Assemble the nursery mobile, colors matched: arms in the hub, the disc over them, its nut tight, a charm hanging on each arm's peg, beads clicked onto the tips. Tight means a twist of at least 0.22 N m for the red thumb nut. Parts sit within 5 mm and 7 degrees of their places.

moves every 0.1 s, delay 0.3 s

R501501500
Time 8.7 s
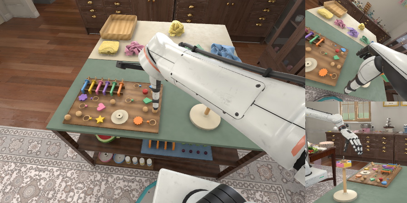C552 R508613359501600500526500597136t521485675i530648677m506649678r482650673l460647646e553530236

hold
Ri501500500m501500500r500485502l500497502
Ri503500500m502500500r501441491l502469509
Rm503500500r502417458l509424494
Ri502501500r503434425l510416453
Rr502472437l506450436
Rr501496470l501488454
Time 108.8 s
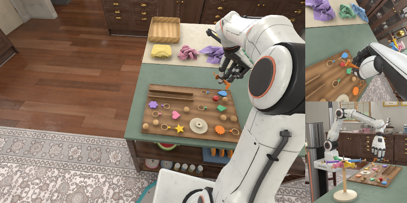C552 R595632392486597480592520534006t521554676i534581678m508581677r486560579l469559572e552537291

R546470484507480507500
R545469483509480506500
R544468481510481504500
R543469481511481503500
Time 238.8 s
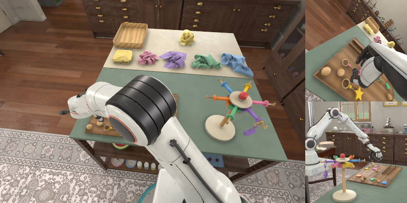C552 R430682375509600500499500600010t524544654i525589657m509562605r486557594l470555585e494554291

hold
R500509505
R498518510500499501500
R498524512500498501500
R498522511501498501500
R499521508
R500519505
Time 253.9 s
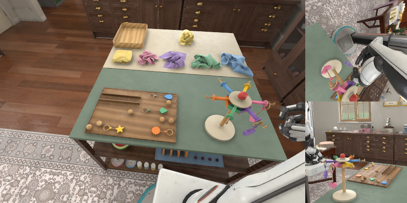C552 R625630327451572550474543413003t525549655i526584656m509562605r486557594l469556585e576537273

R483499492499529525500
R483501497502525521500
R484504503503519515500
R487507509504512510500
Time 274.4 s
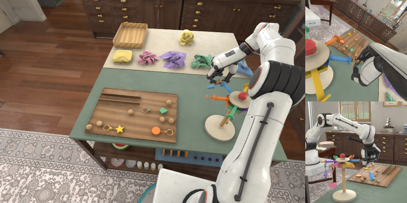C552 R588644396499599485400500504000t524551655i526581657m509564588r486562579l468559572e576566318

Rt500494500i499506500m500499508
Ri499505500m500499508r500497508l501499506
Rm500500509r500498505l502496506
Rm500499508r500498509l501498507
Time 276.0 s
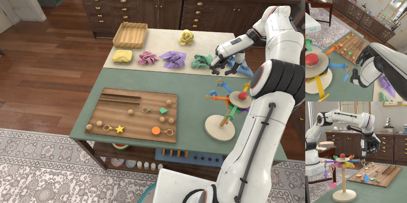C552 R588627396499599486400500504011t524543655i525590657m509562605r486557594l470555585e575564316

hold
hold
hold
hold
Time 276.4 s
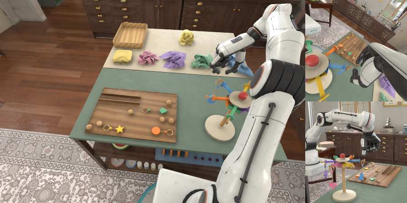C552 R588627396499599485400500504011t524543655i525590657m509562605r486557594l470555585e575564316

hold
hold
hold
hold
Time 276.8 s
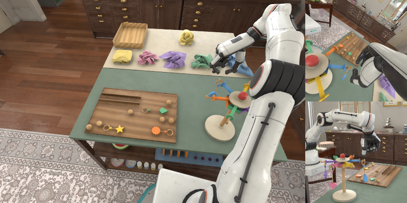C552 R588627396499599485400500504011t524543655i525590657m509562605r486557594l470555585e575564316

hold
hold
hold
hold
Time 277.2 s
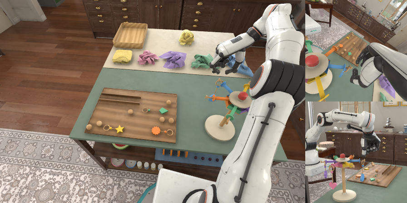C552 R588627396499599485400500504011t524543655i525590657m509562605r486557594l470555585e575564316

hold
hold
hold
hold
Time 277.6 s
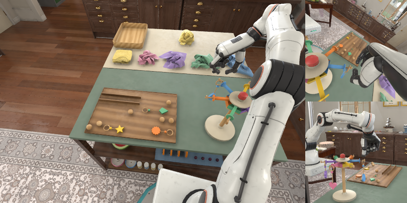C552 R588627396499599485400500504011t524543655i525590657m509562605r486557594l470555585e575564316

hold
hold
R499489501500505497500t500502500i500498500
R499479503498511494500t500505500i500495500
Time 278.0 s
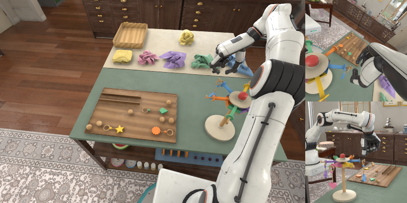C552 R588627396499599485400500504011t524543655i525590657m509562605r486557594l470555585e575564316

R498478506497518490500i500495500
R498487509496525485500t500504500
R497493510494530482500t501502499i501496498m500500499r500500499l500500499
R498498510494531481500t500499500i500499500m500500501r499500500l501500500
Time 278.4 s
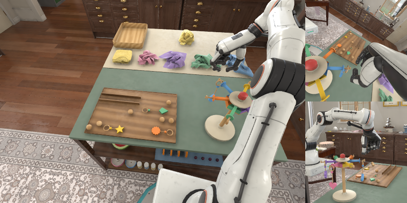C552 R588622396502599484401504512008t524546655i525588657m509562605r486557594l470555585e574562315

R499502509494531480500t500500499i500497499m499500500r500500499l500500499
R500503508494531479500t501505498i501494498m500500497r500501497l500501497
R500503506494531478500t500501500i500501500m500500501r500500501l500500501
R500503504495531477500i500502501r500500502l501500502
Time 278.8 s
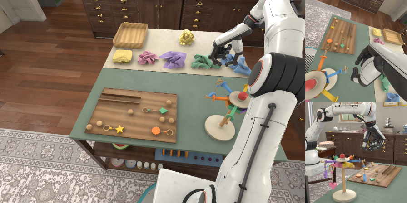C552 R589618400516594469419531549002t525549654i526584656m509562605r486557593l470555584e568556312

R500504502496530476500i499503501
R500503501497529476500
R499503499500529474500
R497503497502528472500
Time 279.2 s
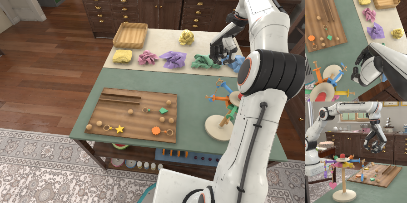C552 R589618402525582449464557574001t525550654i526583656m509561605r486557594l470555585e561555313

R496502495504525472500
R496503496505524471500
R495505495505524470500
R494508495505523469500
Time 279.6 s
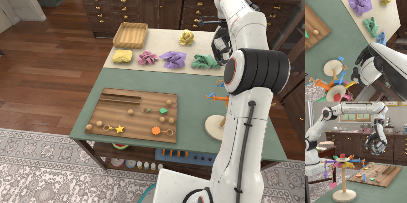C552 R589618402527571436521561576002t524550654i525584657m509561606r486557594l470556585e553554315

R495512494503522468500
R496515492501520469500
R500519487500517473500
R503520483499514478500
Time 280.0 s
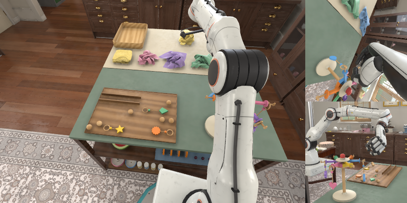C552 R587619400532565431570534563002t524550654i525584657m509561606r486557594l470556585e545557318

R505518482497509486500
R505513485497505494500
R503507490
hold
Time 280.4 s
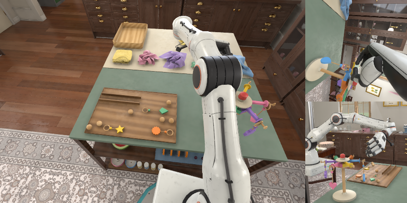C552 R587625395536554424591499542002t524550654i525584657m509561606r486557594l470556585e540566325

hold
R501501499
hold
hold
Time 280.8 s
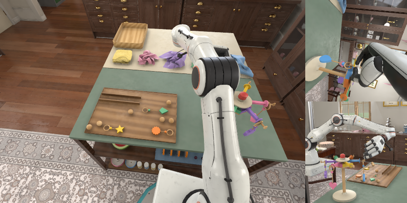C552 R588628391535551421592495538002t524550654i525584657m509561606r486557594l470556585e540567326

R502501498
hold
R502500499
hold
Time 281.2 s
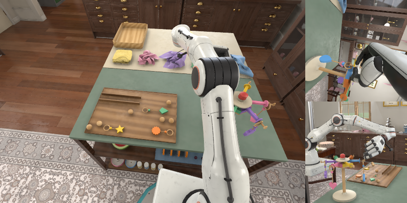C552 R588628391535550421592495538002t524550654i525584657m509561606r486557594l470556585e540568326

hold
Ri501500500m499500500
hold
hold
Ri499500500
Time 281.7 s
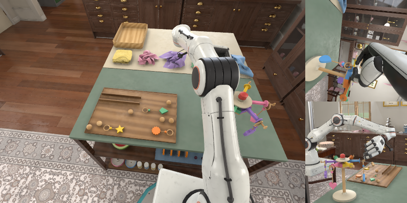C552 R588628391535550421592496538002t524550654i525584657m509561606r486557594l470556585e540568326

Rm501500500
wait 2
R497500507500501499500
R494500515500502499500
R494510515500503499500
R497520508
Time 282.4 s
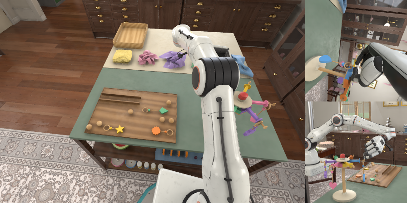C552 R588628392535550421592495538002t524549654i525584657m509561606r486557594l470556585e540568326

R501523498
R504519490
R506512487501500500500
R505507487
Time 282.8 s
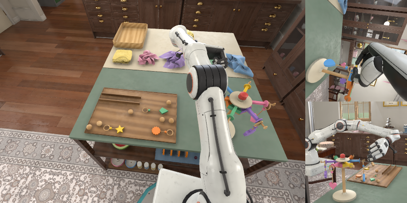C552 R586632397533549420593494535002t524549654i525584657m509561606r486557594l470556585e539578332

R504503488
R504500489
R504498491
R503497494
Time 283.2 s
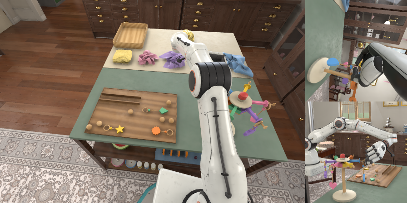C552 R588638392533549420593494535002t524549654i525584657m509561606r486557594l470556585e540575331

R502496496
R502496496
R502497496
R502499496
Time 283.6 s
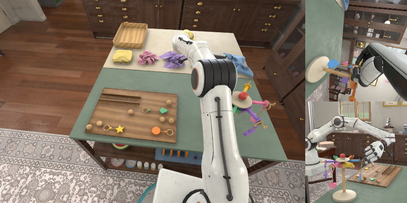C552 R589637389533550420593494535002t524549654i525584657m509561606r486557594l470556585e540570328

R501500497
hold
hold
hold
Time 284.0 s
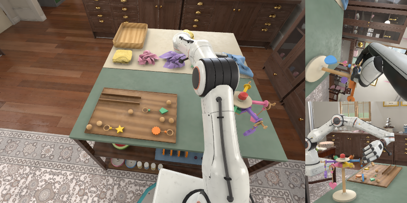C552 R589636388533550420593494535002t524549654i525584657m509561606r486557594l470556585e541569327

hold
hold
hold
hold
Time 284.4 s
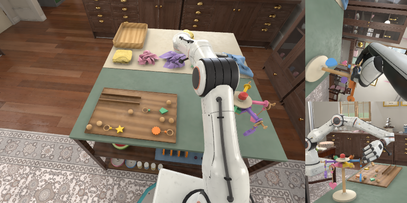C552 R589636388533550420593494535002t524549654i525584657m509561606r486557594l470556585e541569327

hold
hold
hold
R500501500
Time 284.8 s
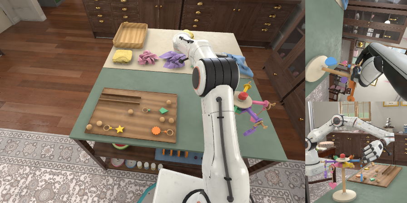C552 R589636388533550420593494535002t524549654i525584657m509561606r486557594l470556585e541569327

R500502501
R500504501
R499505502
R498505506
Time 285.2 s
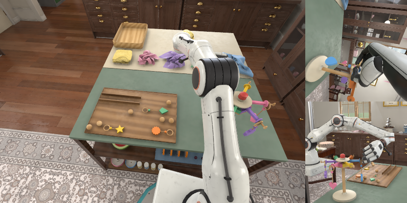C552 R589636389533550420593494535002t524549654i525584657m509561606r486557594l470556585e541569327

R496503510
R494495515
R493486516
R496479507
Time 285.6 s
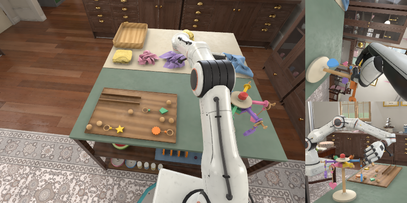C552 R588638391533550420593494535002t524549654i525584657m509561606r486557594l470556585e540572329

R501476496500499500500
R505484486500498501500
R507497482499497501500
R505503487
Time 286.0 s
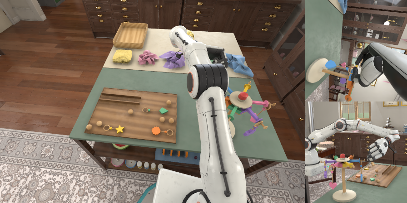C552 R586631396534550420593494535002t524549654i525584657m509561606r486557594l470556585e539577332

hold
hold
hold
R488496502501498501500t500497500i500503500
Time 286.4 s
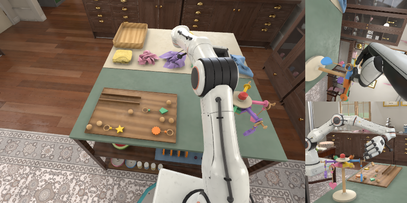C552 R588629391536549421592495538002t524549654i525584657m509561606r486557594l470556585e540568327

R473493504502496501500t500495500i499505500
R457498498503494502500
R447508489504492503500
R442515483505490503500
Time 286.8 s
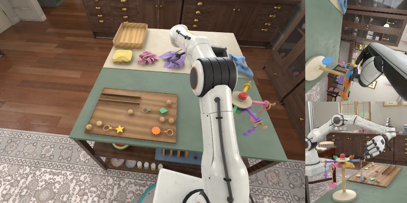C552 R584628392537550422592495540005t524548654i525586657m509561606r486557594l470556585e539568326

R443518481504490504500
R444522480504491505500
R446523480504491505500
R446524479504491505500
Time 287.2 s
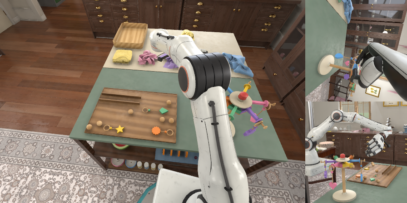C552 R561632389545556430585496552010t524544654i525589657m509561606r486557594l470556585e529560319

R447524480505491505500
R445525481505491506500
R445525481505491507500
R446523482505491508500
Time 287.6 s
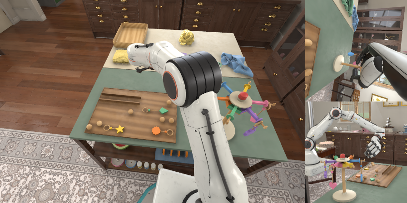C552 R537642382551562441577497564010t524544654i525589657m509561606r486557594l470556585e519555311

R445522482506490509500
R444520482506489509500
R444518482506489510500
R444516481506489511500
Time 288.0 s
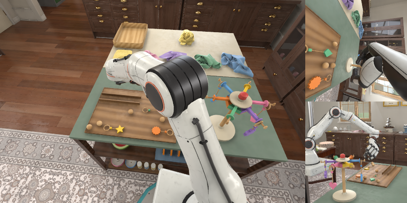C552 R513653375554571454566498575010t524544654i525589657m509561606r486557594l470556585e510553304

R445514480506489512500
R444513479506488512500
R445514479505488512500
R446515478504488512500
